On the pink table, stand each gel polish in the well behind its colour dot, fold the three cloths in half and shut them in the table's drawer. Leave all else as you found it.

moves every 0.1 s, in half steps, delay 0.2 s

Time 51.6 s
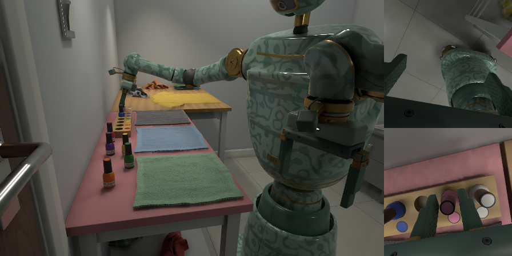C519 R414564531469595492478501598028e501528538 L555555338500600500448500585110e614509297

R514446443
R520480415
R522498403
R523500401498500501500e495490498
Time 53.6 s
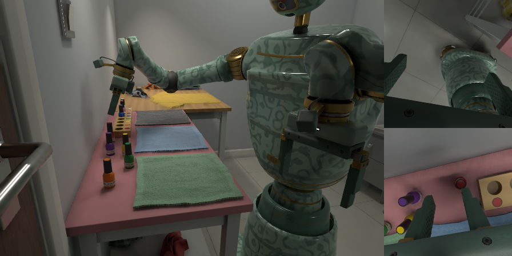C519 R433550436467594493479500598039e476531498 L556555338500600500448500585110e614509297

R509548441498500501496
R500578472498500501497
R495574493
R496552500
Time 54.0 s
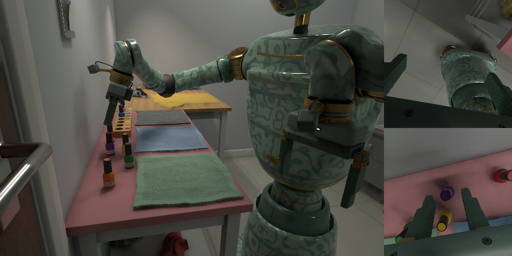C519 R435558420467594493479500598035e476538486 L556555338500600500448500585110e614509297

R498526501
R501508502
hold
hold
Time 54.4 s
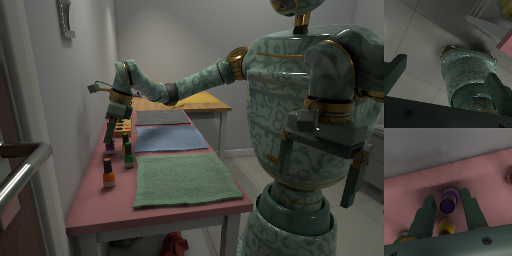C519 R434568419467594493479500598035e478542487 L556555338500600500448500585110e614509297

R500498500500498500497
R500498500500498500497
R503498501500500500497
hold
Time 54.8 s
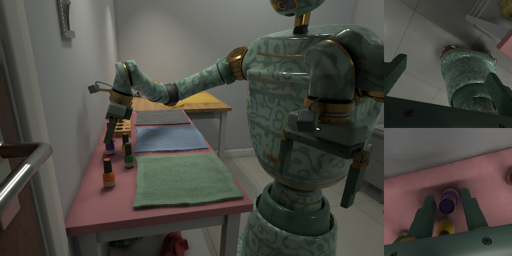C519 R434568419467594492478500598033e478542487 L556555338500600500448500585110e614509297

R500500500500500500497
R500500500
R500498500500500500497
R501498502
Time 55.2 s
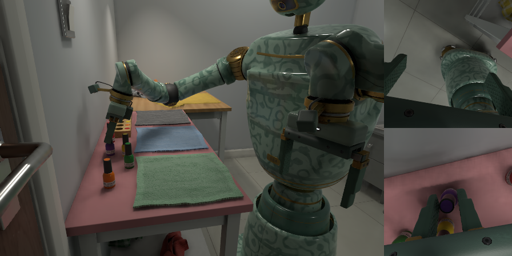C519 R434568419467594492478500598027e478542487 L556555338500600500448500585110e614509297

R501498502500500500497
hold
R500500500500500500497
hold
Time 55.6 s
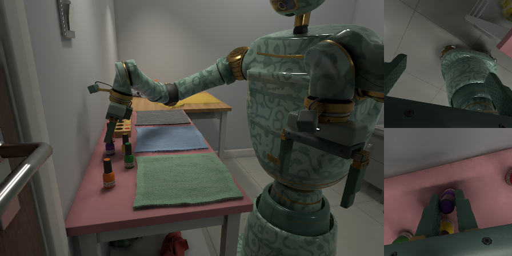C519 R435568419467594492478500598021e478542487 L556555338500600500448500585110e614509297

R502500499500500500497
hold
R502500499500500500497
R500500500500500500497
R501500502500500500497
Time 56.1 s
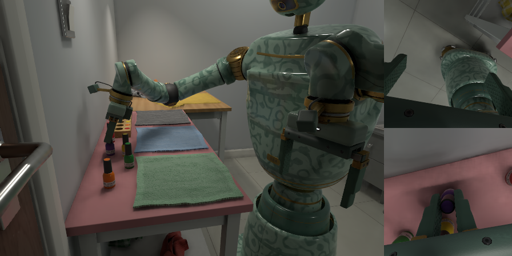C519 R435568419467594493478500598018e478542487 L556555338500600500448500585110e614509297

R501500502500500500497
R501500502500500500497
R500496500500500500497
R500476500500500500497
R502450499500500500497
R503424501e482460492
R500410504
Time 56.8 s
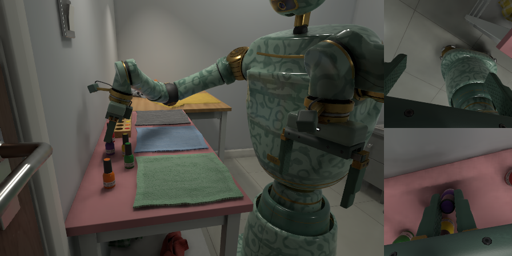C519 R434564419467594493478500598018e476539486 L555555338500600500448500585110e614509297

R497414520
R494428543
R489458571
R484486590e515498569
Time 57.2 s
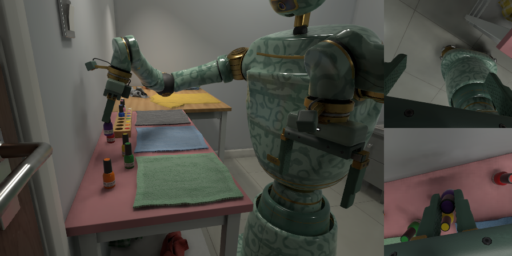C519 R434547422466594493478500598018e473528489 L556555338500600500448500585110e614510297

R483500597499500498497e521510574
R481498598500500500497e523504575
R483498597500500500497e527500573
R483498597500500500497e530498570
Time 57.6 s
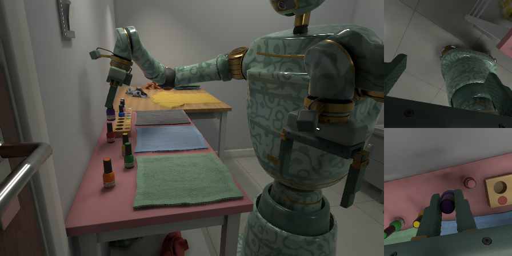C519 R431544441467594492478501598018e477528505 L556555338500600500448500585110e614510297

R483498597500500500497e532496565
R483498597502500499497e533494562
R483498599502502499497e534490560
R483498597500502500497
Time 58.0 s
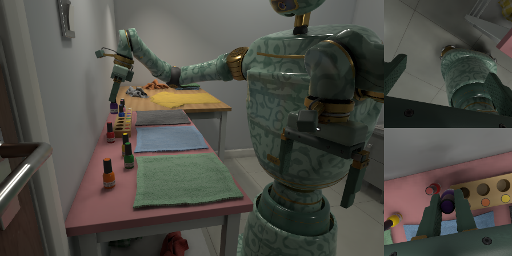C519 R427544462467594492478501598018e484527519 L556555338500600500448500585110e614509297

R481498598500500500497
R482498595500500500497
R483498597503500501497e534478542
R483496597503500501497e532478537
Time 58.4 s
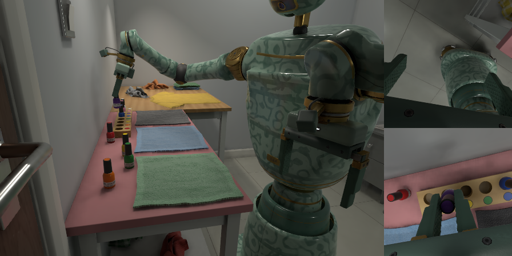C519 R423544483468594492478501598018e492523531 L556555338500600500448500585110e614510297

R482496595500500500497e530480531
R482498595500500500497e525486525
R484506595502500499497e519504514
R485518586
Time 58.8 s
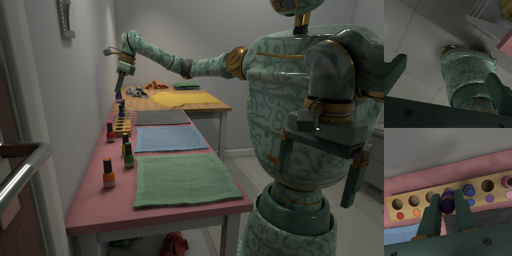C519 R419544505468594491478501598018e498519538 L556555338500600500448500585110e614509297

R490550556
R497578525
R498576507
R500552500
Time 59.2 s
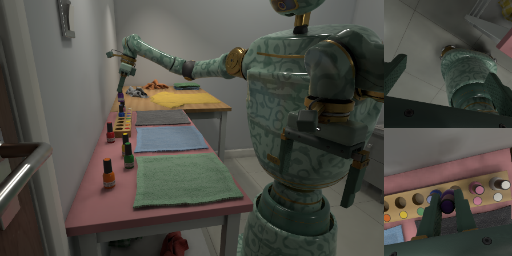C519 R416551520469595492478501598018e500528537 L556555338500600500448500585110e614509297

R502526499
R502508499
hold
hold
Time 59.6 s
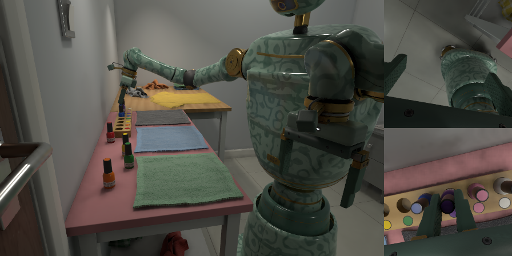C519 R416561520468595492478501598018e501533536 L556555338500600500448500585110e614509297

R500504500
R500508500
R500510500
R500508500
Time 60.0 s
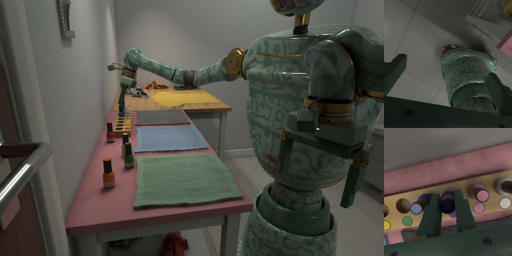C519 R416562520469595492478501598018e501533536 L556555338500600500448500585110e614509297

R502512499
R502518499
R500518500e503522492
R501514502e502518493
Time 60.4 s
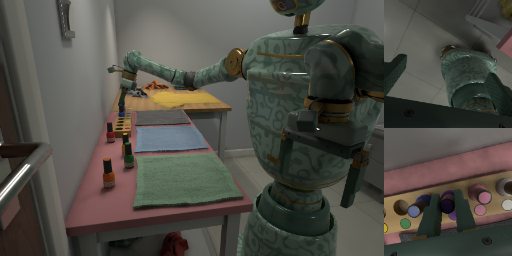C519 R416565520469595492478501598018e502535536 L556555338500600500448500585110e614509297

R501506502e504506499
R500502500501500502500
R500500500
hold
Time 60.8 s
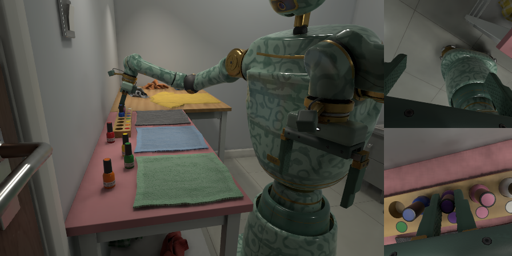C519 R416567520468595492478501598018e502537535 L556555338500600500448500585110e614509297

R500500500500500500510
hold
hold
hold
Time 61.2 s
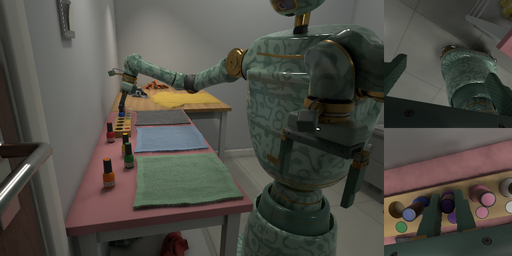C519 R416567520468594493478500598028e502537535 L556555338500600500448500585110e614509297

hold
hold
R503476501
R504450499
R506426487
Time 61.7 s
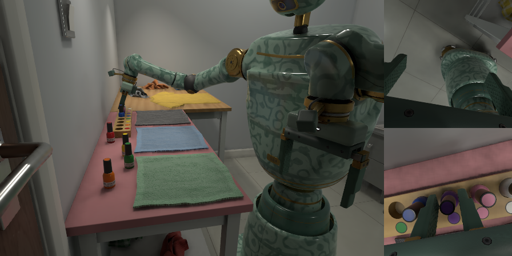C519 R416566520468594493478500598028e502536535 L556555338500600500448500585110e614509297

R510422470497500499503
R522446442e494464507
R531480417500498500500e497482503
R534496402e496488500
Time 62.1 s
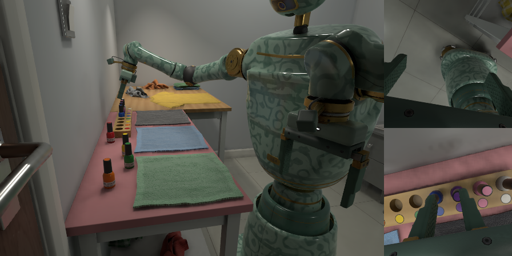C519 R418552515468594492479501598031e500528538 L556555338500600500448500585110e614509297

R536500400e490482497
R534500402497498499500e486484493
R534500402497496499503e477500479
R534500402e470518467
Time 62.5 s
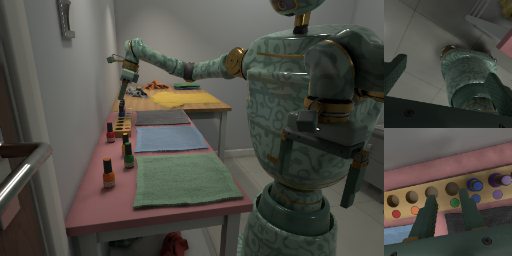C519 R425551492468594492477500597031e498523537 L556555338500600500448500585110e614509297

R534502401e467528459
R534500402500498500500e463528450
R534498402
R534500402498498501500
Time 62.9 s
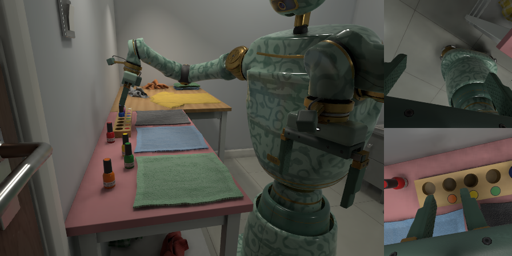C519 R432551474468594492476500597034e493526531 L556555338500600500448500585110e614509297

R534500402497496499503
R534500402
R534498402500498500500e462510427
R534498402500498500500e465508422
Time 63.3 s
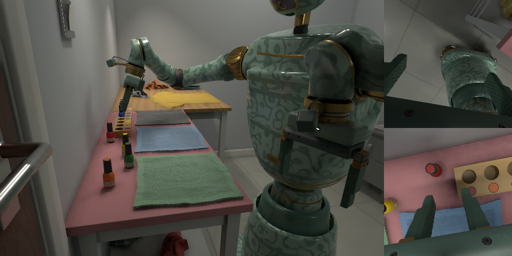C519 R439551450468594491474500597037e482530515 L556555338500600500448500585110e614509297

R533498403e471502421
R534498402e475498420
R535500404498498501503e478496418
R534500402500496500500e482492417
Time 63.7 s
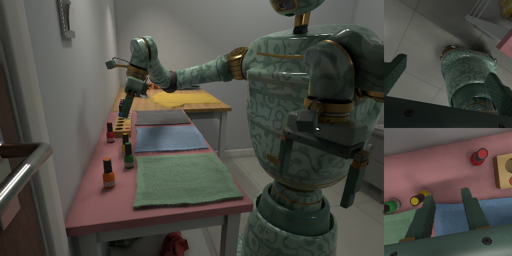C519 R447550428467594491473500596037e475531498 L556555338500600500448500585110e614509297

R534500402e485480418
R533502405
R529514411497498499497
R517548440
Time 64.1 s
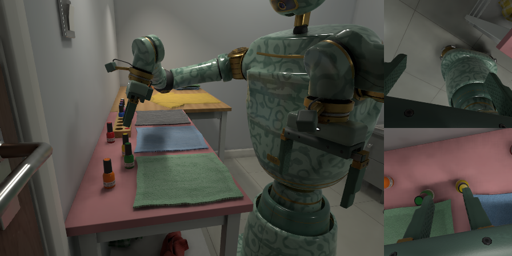C519 R454551407467594491472499596040e472527479 L556555338500600500448500585110e614509297

R504580473498498501500
R496578495e523568499
R496554500e519550503
R498528501
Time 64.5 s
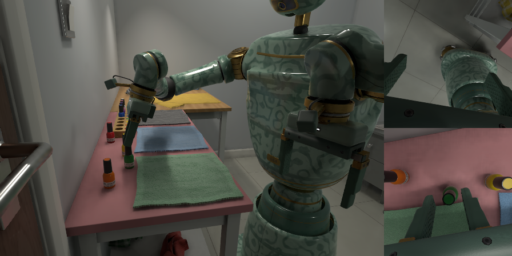C519 R455564398467594490471500596037e475537472 L555555338500600500448500585110e614509297

R501510502500500500497
R501500502500500500497
R501498502
hold
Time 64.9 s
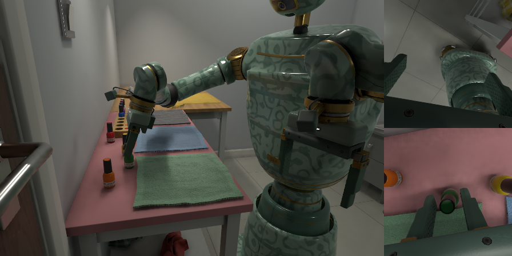C519 R455568398467594490470500596034e477540472 L556555338500600500448500585110e614509297

hold
R501500502500500500497
R501500502500500500497
R500498500500500500497
R500498500
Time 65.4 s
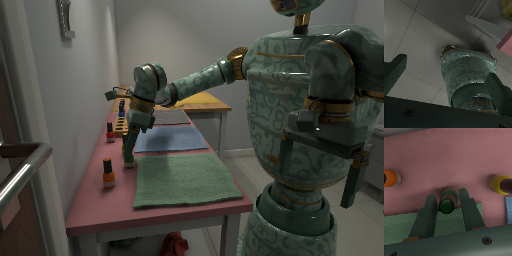C519 R455568398467594490470500596031e477540473 L556555338500600500448500585110e614509297

R500498500500500500497
hold
R503498501500500500497
hold
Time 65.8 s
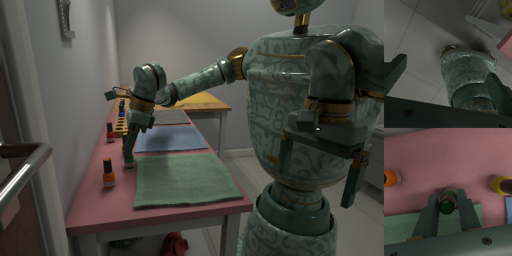C519 R455568398467594490471500596025e476540473 L556555338500600500448500585110e614509297

R500500500500500500497
hold
R501500502500500500497
hold
